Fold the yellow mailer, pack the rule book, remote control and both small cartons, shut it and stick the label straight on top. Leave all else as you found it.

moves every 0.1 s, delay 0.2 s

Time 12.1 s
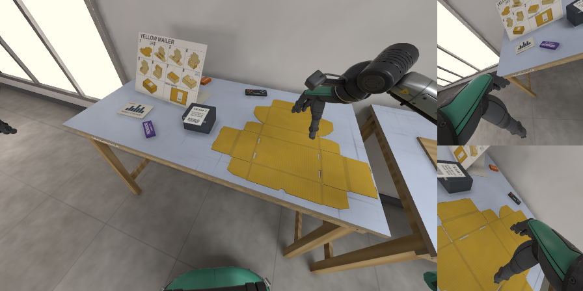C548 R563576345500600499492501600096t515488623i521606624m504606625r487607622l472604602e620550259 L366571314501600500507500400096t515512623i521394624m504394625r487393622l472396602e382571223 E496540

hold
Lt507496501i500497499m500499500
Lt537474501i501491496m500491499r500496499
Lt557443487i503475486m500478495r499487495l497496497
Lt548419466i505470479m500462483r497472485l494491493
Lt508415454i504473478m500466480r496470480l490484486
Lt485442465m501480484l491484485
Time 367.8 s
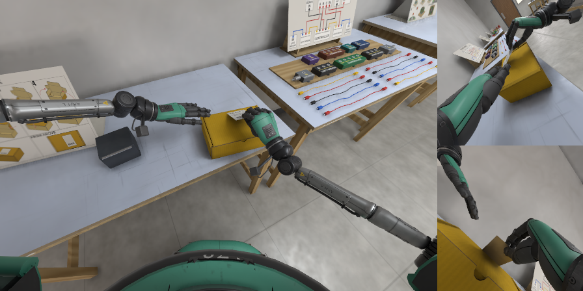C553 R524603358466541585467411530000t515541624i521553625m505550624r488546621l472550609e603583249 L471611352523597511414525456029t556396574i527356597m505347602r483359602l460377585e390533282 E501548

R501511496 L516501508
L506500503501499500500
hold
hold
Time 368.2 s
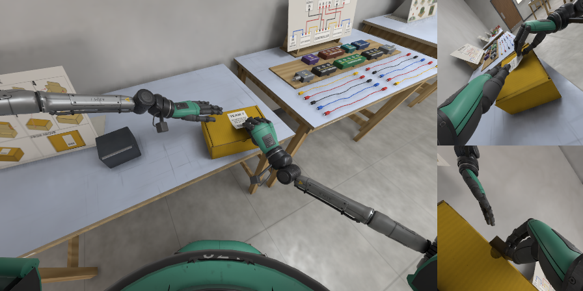C553 R525610355466541585467411530000t515541624i521553625m505550624r488546621l472550609e602583249 L481613357523597511414525456029t556396574i527356597m505347602r483359602l460377585e398533289 E501548

R500500500
hold
L510503503
L528509508
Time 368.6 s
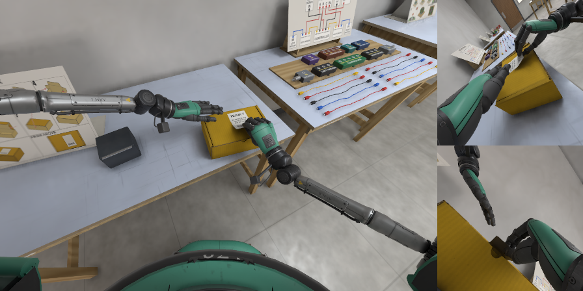C553 R525610355466541585467411530000t515541624i521553625m505550624r488546621l472550609e603583249 L481613357523597512414526456029t556396574i527356597m505347602r483359602l460377585e398533289 E501548

Rt499512495i500493497 L541513510
L542515510
L531516507
L515518502
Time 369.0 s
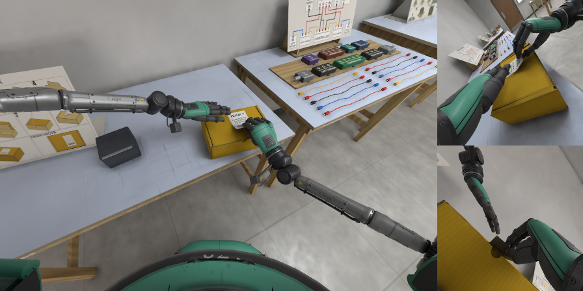C553 R525610355467541585467411530000t515541624i521553625m505550624r488546621l472550609e603583249 L491616360523597511414525456029t556396574i527356597m505347602r483359602l460377585e406535295 E501548

L504517499
L499516498500500500500
L499512498
Rm499494497 Lm499500500r499498497
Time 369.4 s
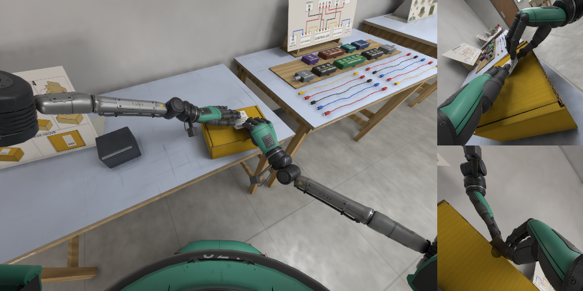C553 R525610355467541585467411530000t515541624i521553625m505550624r488546621l472550609e603583249 L499623361523597512414525456029t556396574i527356597m505347602r483359602l460377585e414540298 E501548

Lm499500501
Lm500500501r499499498
Rm501496498 L500504499i500501502m500502502
L500506499i500502502m500502503
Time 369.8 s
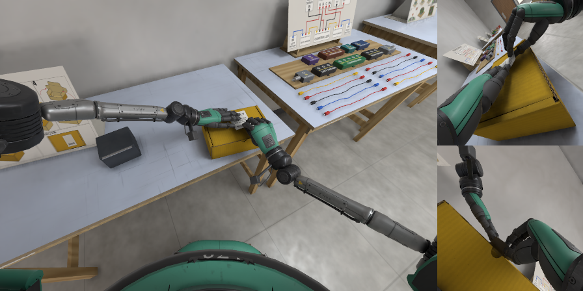C553 R525610355466541585467411530000t515541624i521553625m504549624r488546621l472550609e603583249 L499625361524596513414527456031t556396574i526356596m504345600r483355598l460377585e413543298 E501548

L500509499i501501502m500503504r499500498
L499511499i501501501r499500498
L499512499i501502503m500502503r499501498
L500512499i501502502r500503501
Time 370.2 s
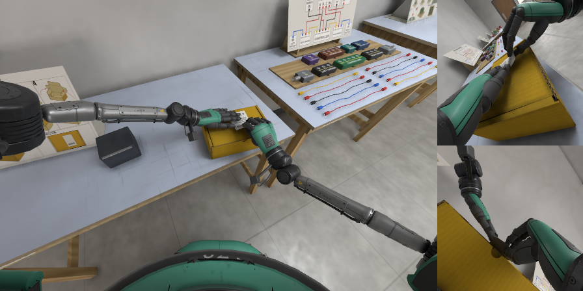C553 R525610355467541585467411530000t515541624i521553625m504549624r488546621l472550609e603583249 L500626362524596513415528456032t556396574i527355595m504344599r482354597l460377585e413544298 E501548

Lm500504505r499501499
Li500504505r499501499l500502502
Li500505506m499506507r499501500l500501500
Li500506506r499502501l500501501
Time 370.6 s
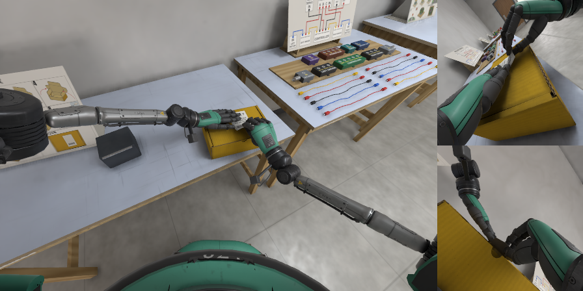C553 R525610355467541585467411530000t515541624i521553625m504549624r488546621l472550609e603583249 L500627362526596514415529456033t556396574i527353593m505342597r482353593l460377585e413547297 E501548

Li500506507m499507508r500502503l500499499
L499511498i500506506m499508509r501501504
L499512498i500506506m499509510r501501504
Li500506505m499510510
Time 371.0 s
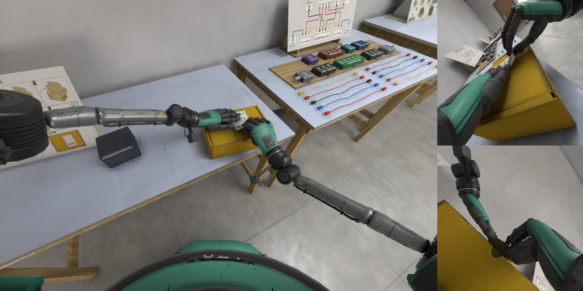C553 R525610355467541585467411530000t515541624i521553625m504549624r488546621l472550609e603583249 L500627362526595514415530456032t556396575i527354594m505343598r482354593l460377586e413547297 E501548

L499513498i501504503m499510511
hold
Li500504503m499510511r500502504
Lm499511512
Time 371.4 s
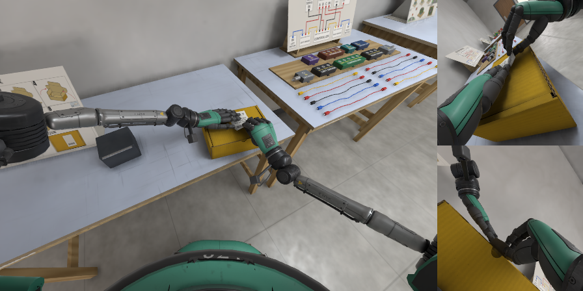C553 R525610355466541585467411530000t515541624i521553625m504549624r488546621l472550609e602583249 L500627362527595515415530456032t556396574i527354593m505344598r482353594l460377585e412548296 E501548

L499511497i500506505m499512513r500505506
Li500506507m498512513r500506507
L499511497496501505500i500506507m498513513
R500499500t500506498i500496499m500497499 L498512497i500506508m498513514
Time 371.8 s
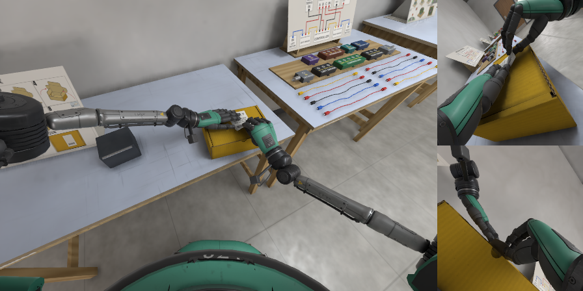C553 R525610355467541585467411530000t515541624i521553625m504549624r488546621l472550609e603583249 L500627362527595515415531456032t556396574i527355592m505343598r482352594l460377585e412548296 E501548

R500497500t499500500i500499500m500499500 L498513497m499513514
R500497500t500499500i500501500m500501500r500501500l500501500 Li501506508r501505506
Rt500499500i500502500m500502500r500502500l500502500 Lm499515515
R501499500t500499499i500503500m500503500r500503500l500503500 Lm499516515r501506506
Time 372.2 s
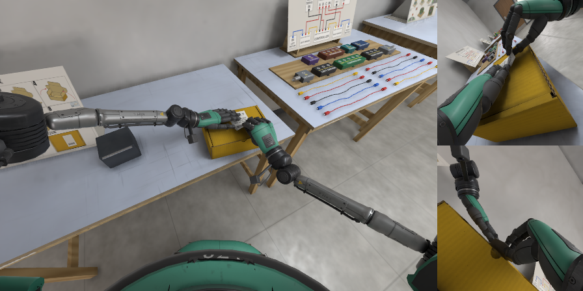C553 R524609355466541585467411530000t515539624i521553625m504549625r488546621l472550609e603583249 L500627362527595515415531457032t556396574i527355593m504344599r482353595l460377585e412548296 E501548

Rt500499499i500504500m500504500r500504500l500504500 Li501507508m499516516
Rt500495499i500506500m500509500r500511500l500509500 L498514497i500507508m499516516r501506507
Rt499495499m500509500r500509500 Li500507509m499516516r501506507
Rt499496500m500506501r500510500l501507500 Li500508509m498517516
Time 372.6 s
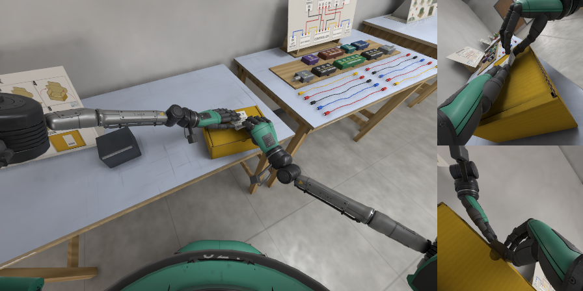C553 R524609355466541585467411530004t516535624i521556625m504552625r488549621l472553609e603583249 L500627362527595515415531457031t556396574i527355595m504345600r482354596l460377585e412548296 E501548

R502500499l500505500 Lr501507507
R503500495 Li501506507m499517516
R504500491 Li500507507m499517516
R505500488t498502499 Li500508508
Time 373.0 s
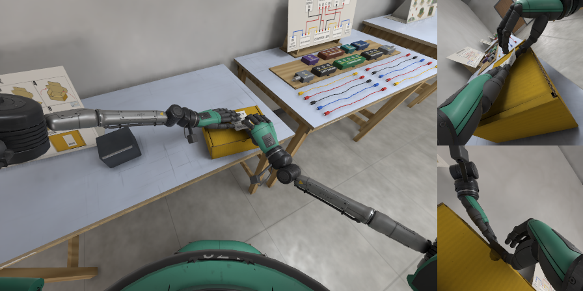C553 R524609355466541585467411530017t516529625i521561625m504561625r488561621l473563609e603583249 L500626362527595516415532457030t556396574i527356597m504346601r482355597l460377585e412548296 E501548

R505501486t498503499 Li499509509r499506506
R505501486t498504499 Li498507507m496517515r498506506
R506500484 L496514500i497507507r497506506
R508498478t499505498 Li496507507m494517515r496506506
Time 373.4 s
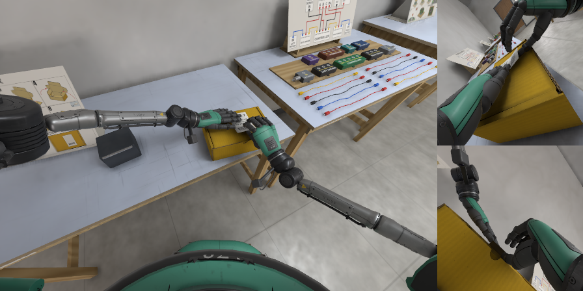C553 R526609352466540585467410529018t515528625i521561625m504561625r488562621l472564609e605582247 L501626362528595516415532459029t556396574i530357597m507346602r485356598l460377585e412549296 E501548

R513494476 Li496506506
R519488486t501501500 L498515498i497506506m493516514r498504505
R526484497 Li498505505r500503504
R531480503t501499501
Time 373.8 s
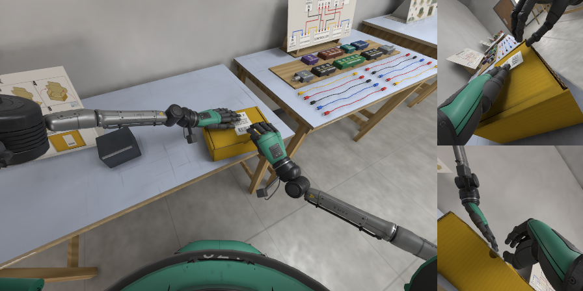C553 R529608344466541585467411530014t514533623i521561625m504561625r488562621l472564609e609579242 L500626362528595516415532458028t556396574i527358598m506347603r481357599l460377585e412548296 E501548

R529481505
R517489504 Li500505505
Lr501503503
Li500504505m494516514r502503503
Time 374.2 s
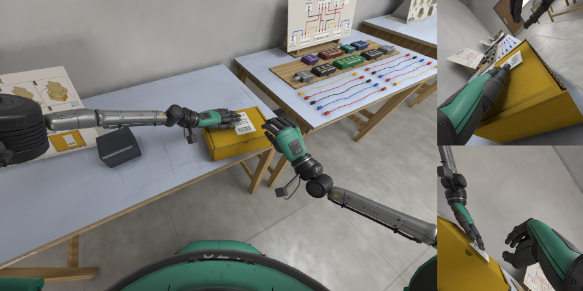C553 R540600343466541585466411530014t515532624i521561625m504561625r488562621l472564609e618568239 L500626362528595516415532458029t556396574i526358598m505347602r481356599l460377585e412548296 E501548

hold
Li500504505r502503503
Li500504504m494516515
R500502503
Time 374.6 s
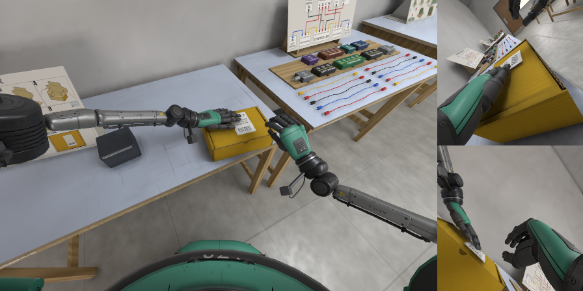C553 R542599343466541585467411530014t515532624i521561625m504561625r488562621l472564609e619567239 L500626362527595516415532458029t556396574i526357597m505347602r481356598l460377585e412548296 E501548

R500503504
Li500505505r502503503
Lm493517515
Lr503503503
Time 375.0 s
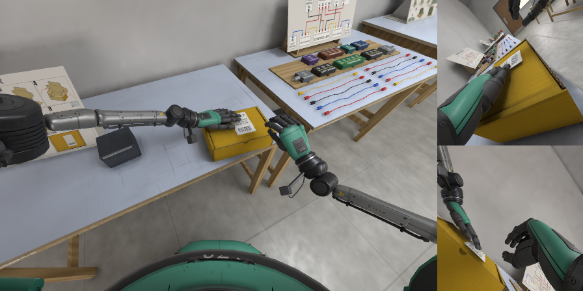C553 R542599343466541585467411530014t515532624i521561625m504561625r488562621l472564609e618567240 L500626362527595516415531458030t556396574i526356597m505346601r481356598l460377585e412548296 E501548

Li501505505
L498509498m493517515r503503504
L500498494495498506500
L503489487495497505500r502502503
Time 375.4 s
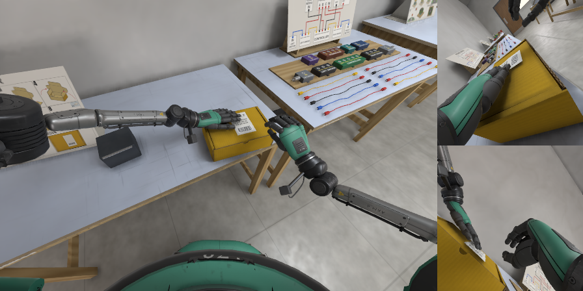C553 R542599343466541585467411530014t515532624i521561625m504561625r488562621l472564609e618567240 L500626362527595516415531458029t556396574i526357597m505346601r482356598l460377585e412548296 E501548

L507485478i501503503r501501501
L510486470i500497498m498513510r499498497
L511489464i500496496m502510508r499499499
L509497469i499497496m502504503r498498497
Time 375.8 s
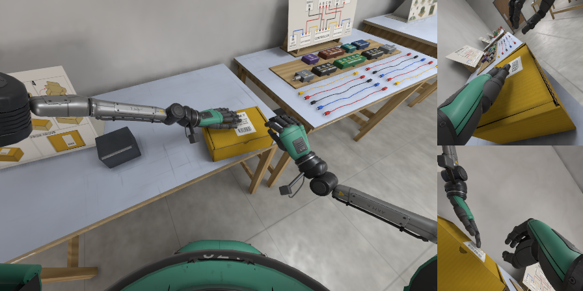C553 R542600343467541585467411530014t515532624i521561625m504561625r488562621l472564609e618567238 L501622356524596514415528455021t556396574i527361602m497358612r484358601l460377585e412537298 E501548

L506509482i499500499m506489492
L502517493i500501500m505485488
L500518498i501497496m503488490r500499499
L500515499m503494494
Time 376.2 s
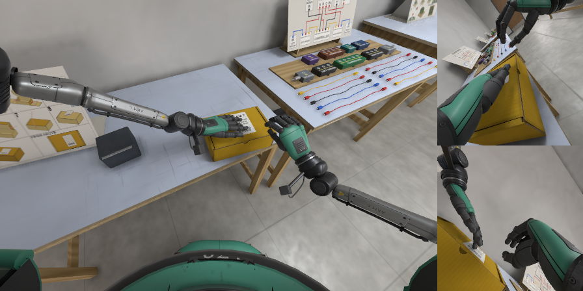C553 R542599343466541585467411530014t515532624i521561625m504561625r488562621l472564609e618567239 L505621345523597513415526454020t556396574i526360601m500362616r482356598l460377585e415527300 E501548

L500515499m503495494
L500514499i500497496m503497496
Li500499498r500501501
Lr500501502
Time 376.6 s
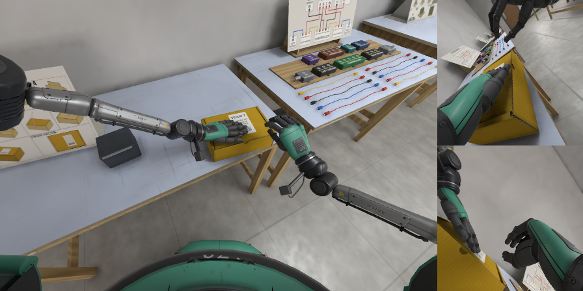C553 R542599343467541585467411530014t515532624i521561625m504561625r488562621l472564609e618567239 L505626344524596513415527454030t556396574i527357598m504345600r482355596l460377585e415533300 E501548

L501507500i500503503
R501500501 Li500503503r500503504
Li500504503m501502503r500504505
L500506502i500504503m500503503r500505505
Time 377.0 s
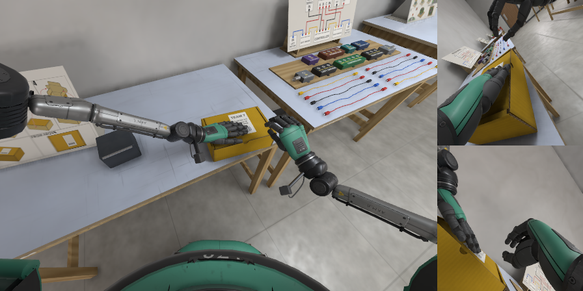C553 R542599343467541585467411530014t515532624i521561625m504561625r488562621l472564609e618567239 L505627344525596514416529455032t556396574i527355595m505343597r482352594l460377585e413536299 E501548

L498506506i501502499m500504504r500505505
L495507509i500503501m500504505r500504505
L494507512i499501498m499502503
L493506513m498503504r498505506
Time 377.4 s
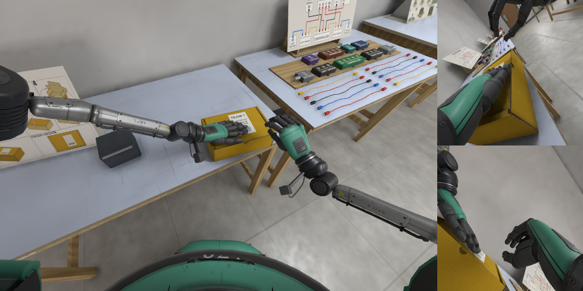C553 R542599343467541585467411530014t515532624i521561625m504561625r488562621l472564609e618567239 L505627345525596514415529455032t556396574i528355595m506344598r483354595l460377585e413537299 E501548

L492506514i498501501m497505506r497507507
L492506511i499501502m496505507r497507508
Li499501503m496506507r496508509
Li499502503m495507509r496507508
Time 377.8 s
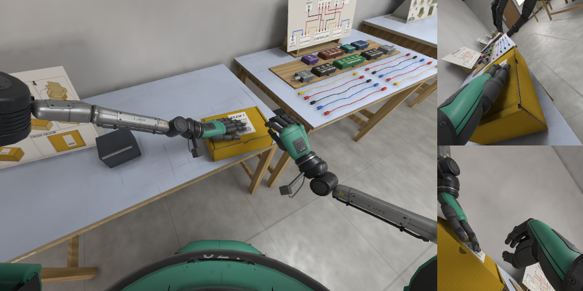C553 R542599343467541585467411530014t515532624i521561625m504561625r488562621l472564609e618567239 L503627350525596514415529456032t556396574i527355592m507343597r485352594l460377585e412539298 E501548

Li499502503m497509511r497508509
Li500502503r497509509
R503499502 L498503501i500502503m497510511r497509509
R511496505 L498494501i500502503r498509509
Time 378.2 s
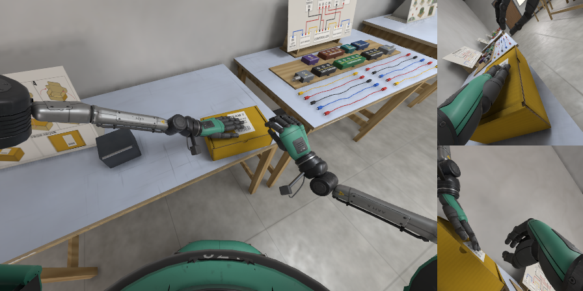C553 R542599343467541585467411530014t515532624i521561625m504561625r488562621l472564609e618567239 L502627351525596515415529456032t556396574i526355594m504343598r482353595l460377585e411540298 E501548

R517493507 L492484499i500501501m498509509
R519492508 L481473494i500500501r499506506
R519492507500499500500 L469469489m500504504r501499500
R519491506 L457474484m502496496r502494494
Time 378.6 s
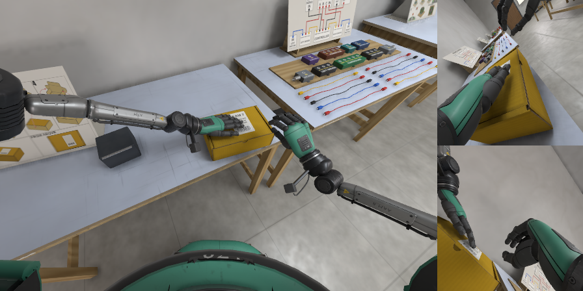C553 R546598344466541585467411530014t515532624i521561625m504561625r488562621l472564609e620564239 L501623350524596513415527455027t556396574i526357597m502351606r481361603l460377585e411535297 E501548

R519492505 L449482481m502494493r502494494
R519492507 L446486480i501500500m502494494r501496495e455496460
R519492507 L446487480e456500454
R519492507500499500500 L446486480m500499499e459503449
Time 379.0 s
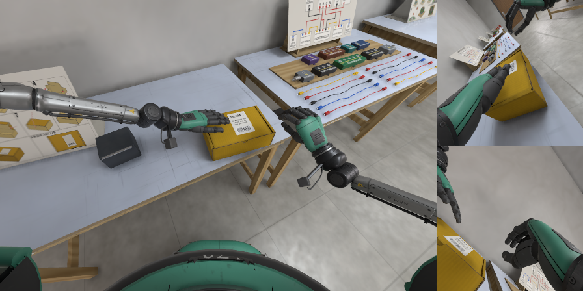C553 R554595347466541585466411530014t515532624i521561625m504561625r488562621l472564609e622559239 L485613345523597513415526454028t556396574i526357597m504350605r482357600l460377585e397525288 E501548

R520492506 L446486480e463510445
R520491506 L446486480e468516441
R516494505 L455489484e477516449
R508496503 L474494492500500501500
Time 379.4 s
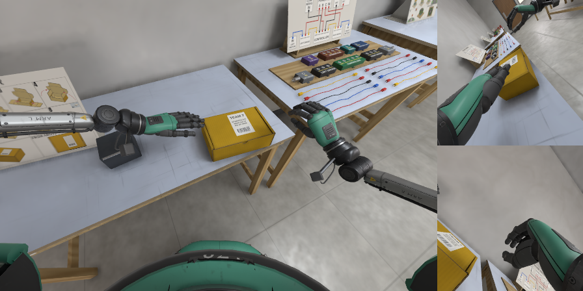C553 R562592350465541584466411529014t515532624i521561625m504561625r488562621l472564609e624554239 L463608336523597513415526454029t556396574i527357597m504347602r482355597l460377585e380527268 E501548

R502499501 L492499498
hold
hold
R500500500 L499499500
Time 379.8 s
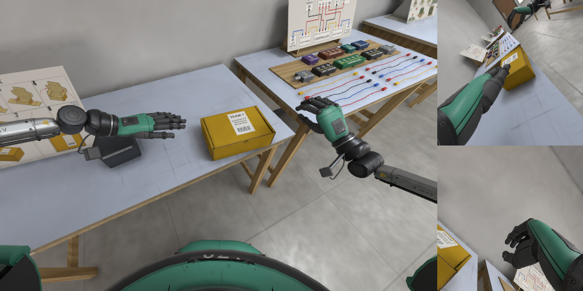C553 R566589352465541584466411529014t515532624i521561625m504561625r488562621l472564609e625552239 L451605332523597513415526454029t556396574i527357597m504347602r482355597l460377585e375531254 E501548

Rt500498500i500503500m500503500r500502500l500502500
Rt500492500i500508500m500508500r500508500l500508500
Rt500487500i500513500m500513500r500512500l500512500 L500500500
Rt500484500i500516500m500516500r500513501l500513500
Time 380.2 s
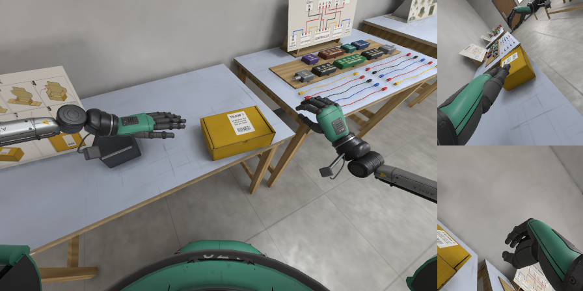C553 R566589352465541584466411529016t515531624i521562625m504562625r488562621l472565609e625552239 L451604332522597512415526454029t556396574i527357597m504347602r482355597l460377585e374531254 E501548

Rt500484500i500516500m500516500r500515501l501514500
Rr500512500
hold
Rl500502500
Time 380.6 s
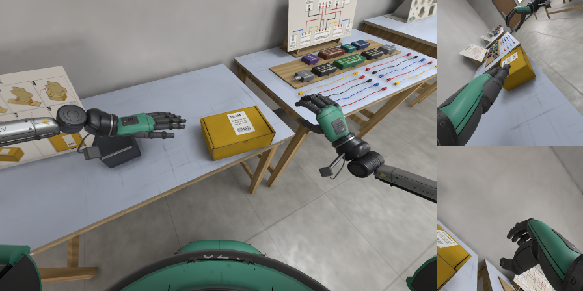C553 R566589352465541584466411529051t515514625i521580625m504580626r488579622l472581609e625552239 L451605332522597512415526454029t556396574i527357597m504347602r482355597l460377585e374531254 E501548

Rm500501500l500502500
hold
Rl500501500
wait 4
R500499498
hold
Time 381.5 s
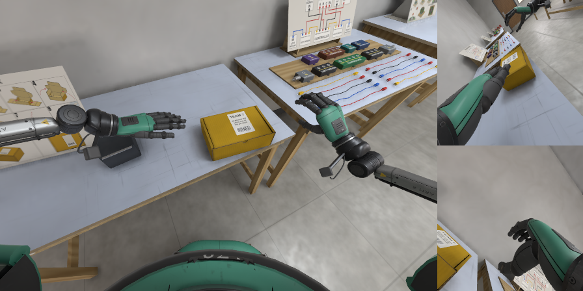C553 R566589352465541584466411529062t515508624i521585625m504586625r488586622l473588609e625552239 L451605332522597512415526454029t556396574i527357597m504347602r482355597l460377585e374531254 E501548

hold
hold
hold
hold
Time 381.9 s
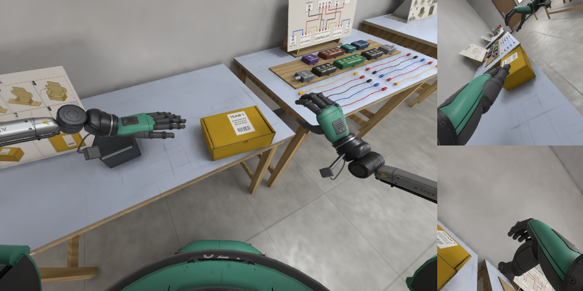C553 R566589351465541584466411529062t515508624i521585625m504586625r488586622l473588609e625551239 L451605332522597512415526454029t556396574i527357597m504347602r482355597l460377585e374531254 E501548

hold
hold
hold
hold
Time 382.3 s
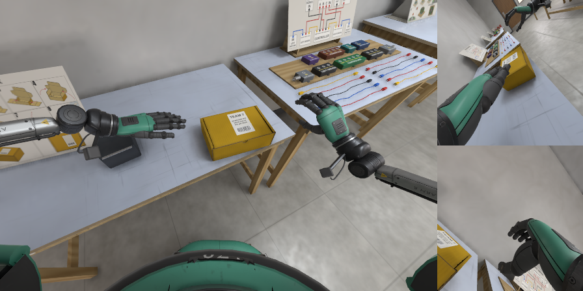C553 R566589351465541584466411529062t515508624i521585625m504586625r488586622l473588609e625551239 L451605332522597512415526454029t556396574i527357597m504347602r482355597l460377585e374531254 E501548

hold
hold
hold
hold
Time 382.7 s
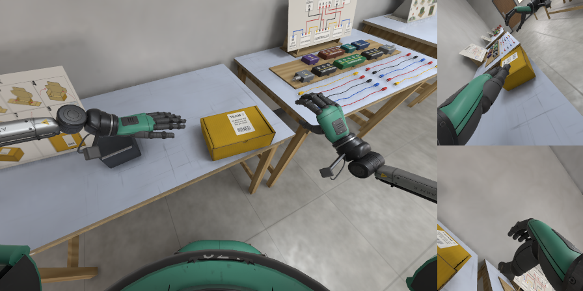C553 R566589351465541584466411529062t515508624i521585625m504586625r488586622l473588609e625551239 L451605332522597512415526454029t556396574i527357597m504347602r482355597l460377585e374531254 E501548

done
